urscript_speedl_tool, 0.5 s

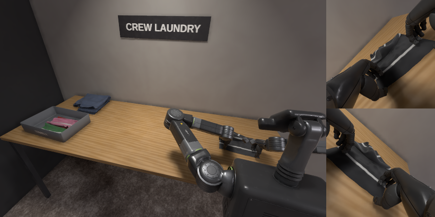R 599 705 681, 2 100 9, 23 -9 97, 38, tips 15 20 125, 21 73 125, 4 73 125, -13 74 122, -28 75 109. L 431 705 743, 4 100 8, -48 9 -87, 38, tips 15 -21 124, 21 -73 126, 4 -74 125, -12 -74 122, -28 -76 110. Base. Camera 733, 1 50 87, 100 -2 0

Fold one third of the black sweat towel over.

speedl(in_tool([-0.001, -0.003, 0.025, 0.00, 0.00, 0.00]), a=5) # right
rq_move(160) # right
set_thumb([-0.001, 0.004, 0.000]) # right
set_index([0.000, -0.004, 0.000]) # right
set_middle([0.000, -0.004, 0.000]) # right
set_ring([0.000, -0.004, 0.000]) # right
set_little([0.000, -0.004, 0.000]) # right
speedl(in_tool([-0.003, 0.003, 0.025, 0.00, 0.00, 0.00]), a=5) # left
rq_move(160) # left
set_thumb([0.000, -0.003, 0.000]) # left
set_index([0.000, 0.004, -0.002]) # left
set_middle([0.000, 0.004, 0.001]) # left
set_ring([0.000, 0.004, 0.000]) # left
set_little([0.000, 0.004, 0.000]) # left
set_base([0.000, 0.000, 0.000])
